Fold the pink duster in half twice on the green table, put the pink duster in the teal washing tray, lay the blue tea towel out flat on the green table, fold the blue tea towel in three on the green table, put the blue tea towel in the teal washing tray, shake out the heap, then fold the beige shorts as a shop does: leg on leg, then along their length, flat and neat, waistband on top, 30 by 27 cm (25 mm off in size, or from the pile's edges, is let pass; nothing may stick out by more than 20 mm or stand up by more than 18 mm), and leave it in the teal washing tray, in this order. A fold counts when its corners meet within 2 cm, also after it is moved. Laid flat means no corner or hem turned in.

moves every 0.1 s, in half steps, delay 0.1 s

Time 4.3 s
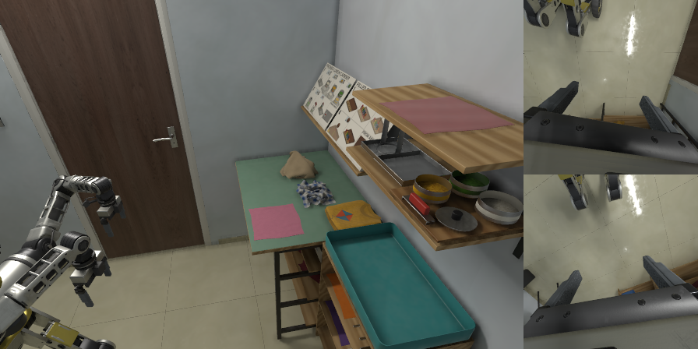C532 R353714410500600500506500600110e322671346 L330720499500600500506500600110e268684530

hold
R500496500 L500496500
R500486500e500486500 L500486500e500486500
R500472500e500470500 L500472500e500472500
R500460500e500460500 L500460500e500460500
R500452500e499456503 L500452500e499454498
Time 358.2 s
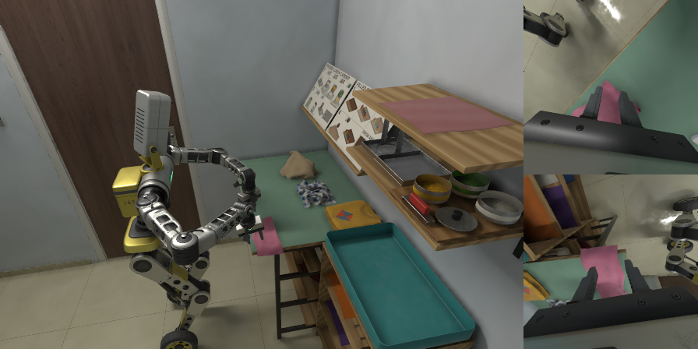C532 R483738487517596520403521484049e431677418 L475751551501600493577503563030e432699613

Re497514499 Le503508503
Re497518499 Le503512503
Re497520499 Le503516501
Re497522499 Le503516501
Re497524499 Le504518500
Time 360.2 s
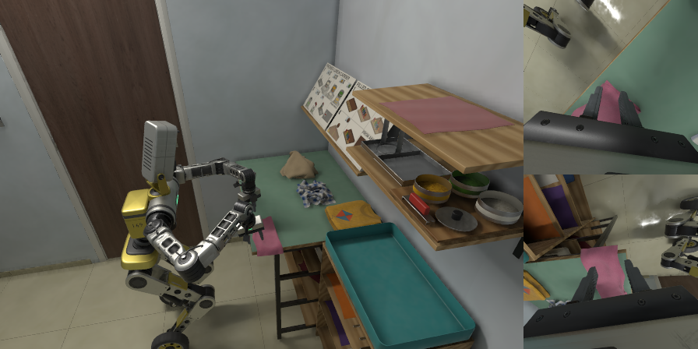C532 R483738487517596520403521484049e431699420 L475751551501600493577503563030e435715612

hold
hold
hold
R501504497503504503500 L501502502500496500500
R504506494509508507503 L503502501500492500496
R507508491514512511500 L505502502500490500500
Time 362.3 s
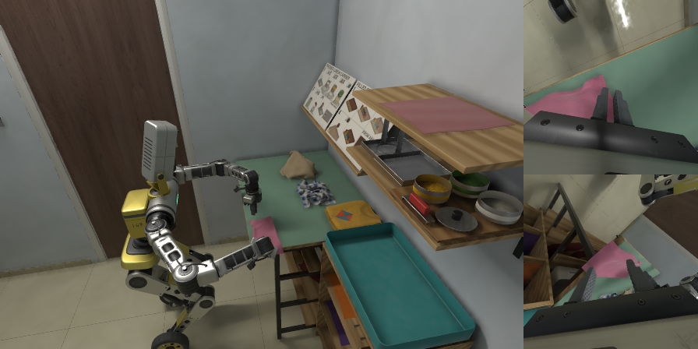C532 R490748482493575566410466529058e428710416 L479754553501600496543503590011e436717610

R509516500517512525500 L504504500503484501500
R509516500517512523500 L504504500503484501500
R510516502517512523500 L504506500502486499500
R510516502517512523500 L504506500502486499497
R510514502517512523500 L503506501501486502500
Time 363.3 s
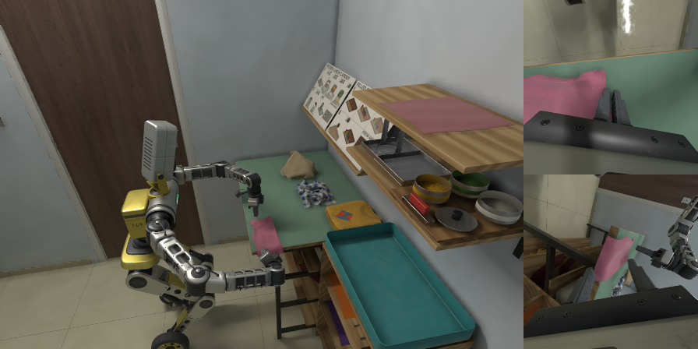C532 R495756483484542589444422527061e434721422 L481757553500600500516500599006e436718608

R509514505516510526500e510536518 L504506500500484500503
R508514508514506527500e512538523 L504506498500484500500
R505516511513504529500e514536527 L504508498500484500500
R506514513513506529500e510534524 L504508498500484500500
R506514513513506529500e509534525 L502508499500484500500
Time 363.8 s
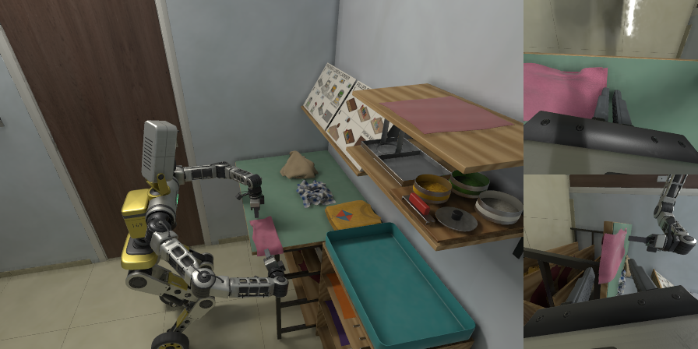C532 R497760485483525595468407518061e436730427 L482759553500600500501500600008e436719607

R504514514512504528500e507534525 L502508499500484500500
R505512515513504525500e507532525 L503508501500486500503
R504510514511504521500e502528521 L503506501500488500503
R503508512508504518500e500522515 L503504501500490500495
R501506508506504513500e502518510 L502502499500494500500
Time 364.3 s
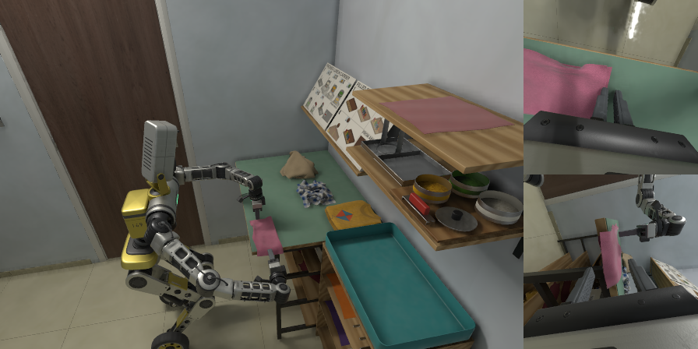C532 R498764488483509598493401508061e438739434 L483761553500600500487500599011e437720607

R502504504502502506500
R501502502501500502500
hold
hold
hold
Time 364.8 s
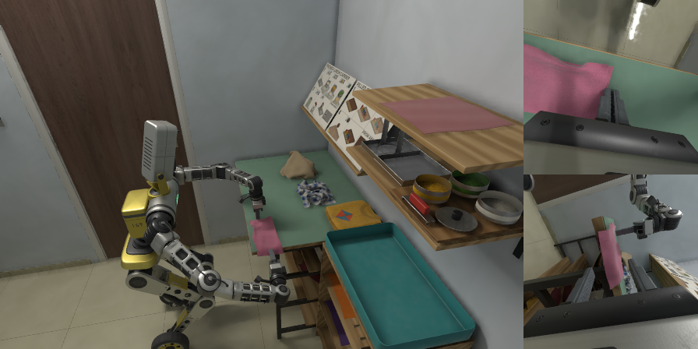C532 R499765489484505599499400505061e438741435 L483761553500600500484500599003e437720606

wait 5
R499500503
R499500507
R498500510
R498500512e494512502
R498500512e494514502
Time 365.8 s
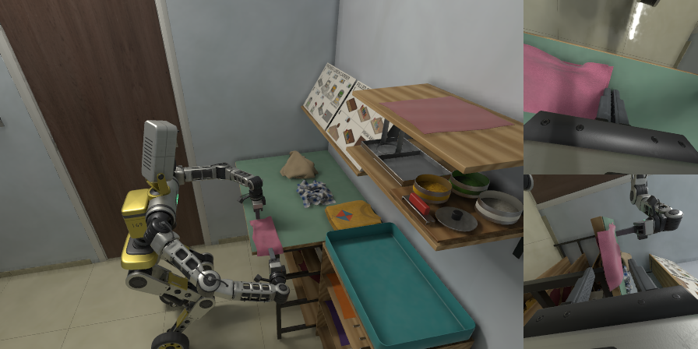C532 R498765491484505599499400505061e438741435 L483761553500600500484500599003e437720606

R497502514e494510502
R497500514e496508502
R497500514e496508502
R497500514e496508502
R497498514500500500490e496508502
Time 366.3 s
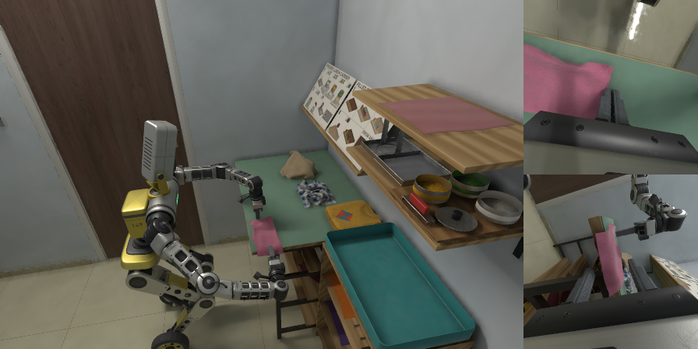C532 R498765495484505599499400505061e437744436 L483761553500600500484500599003e437720606

R497496512e496508502
R498494510500500500476e496508500
R499490507e496506500
R501490502500500500474e498504501
Re499504503
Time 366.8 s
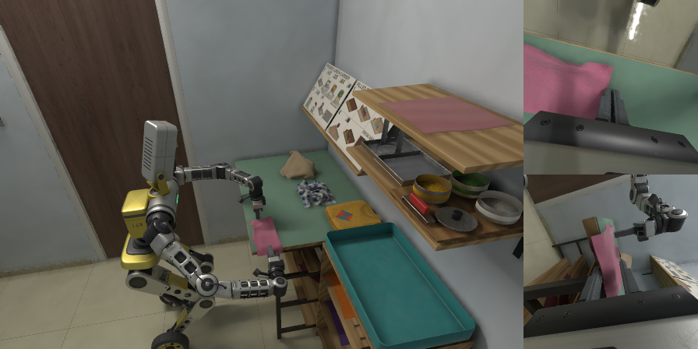C532 R497763497484505599499400505018e436746436 L483761553500600500484500599003e437720606

R499502498
R499504498
R500504500
R500504500
hold
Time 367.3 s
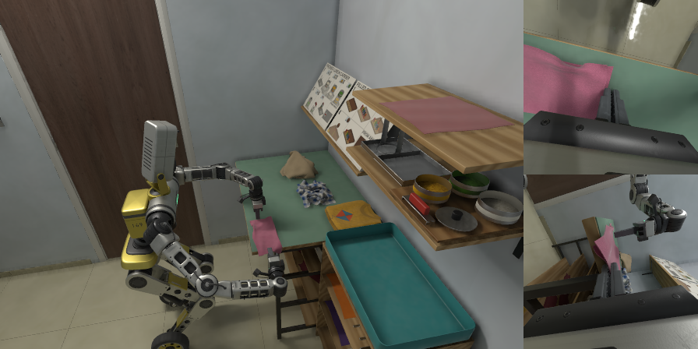C532 R497763497484505599499400505004e435747436 L483761553500600500484500599003e437720606

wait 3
L500502500
L500506500
L500510500
L500512500
L499510498
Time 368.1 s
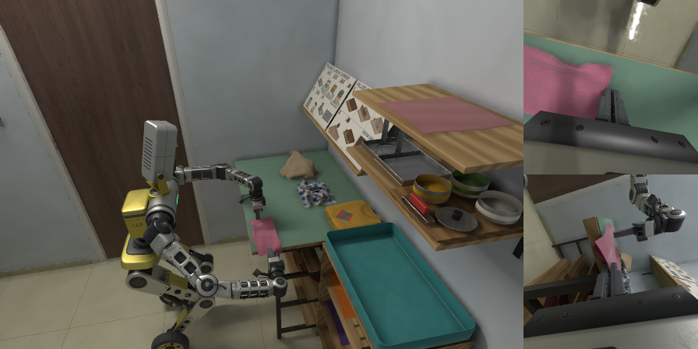C532 R497763497484505599499400505004e435747436 L483762553500600500484500599003e436721606

L499506498
hold
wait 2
R500500500500498500500 L497506499501498502500
R500500500500496500500 L492506497501494502500e499498503
R502500499500494500500 L487506495500494500500e497500508
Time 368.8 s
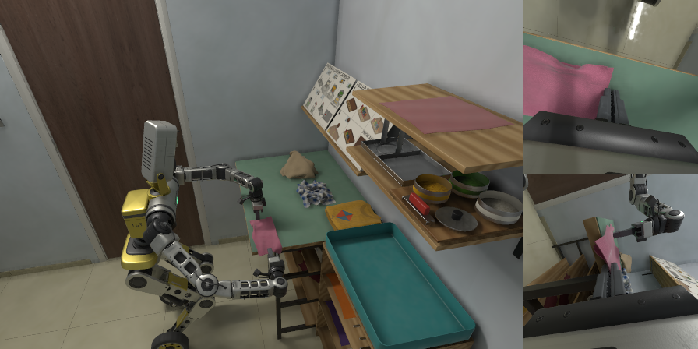C532 R497763497483505598499400505004e436747437 L483763553500600500483500599002e436721606

R500500500500492500500 L482506495500494500500e497504508
R500500500498492501500 L481506495501492502500
R500498500498492501500 L481506495501490502500
R500500500500490500500 L480506494499490503500
R502500499500490500500 L480504494499492503500
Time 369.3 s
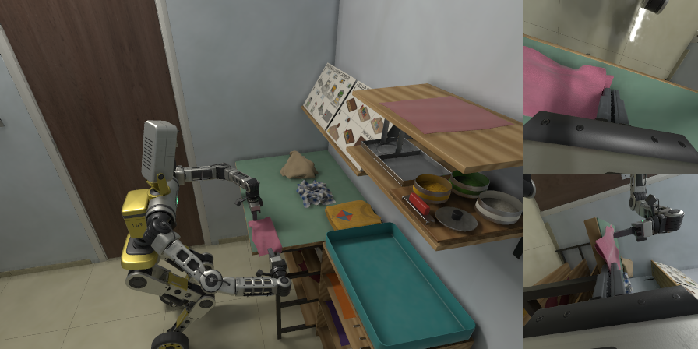C532 R497763497476505597499400505004e439746440 L479763551501600500475500597003e436721608

R502500499500490500500 L480504494501492502500
R500500500500492500500 L480504494501492502500
R500500500500492500500 L482504493501492502500
R499500498500492500500 L484504494501492502500
R500498500500494500500 L487504495500494500500
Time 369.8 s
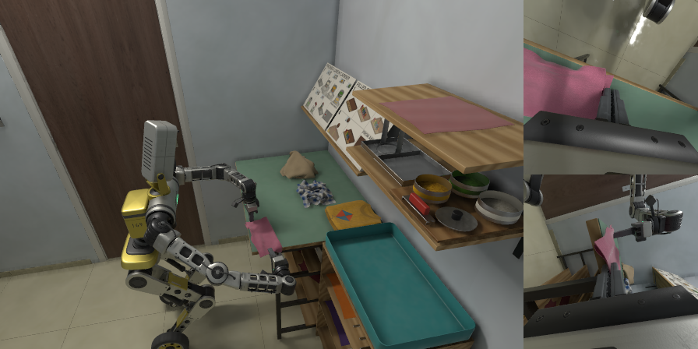C532 R497763497468505594499400505004e445743447 L474763550501600500467500595003e435722609

R500500500500496500500 L489504496
hold
R500500500 L497504497499500503500
hold
L497504497501500502500
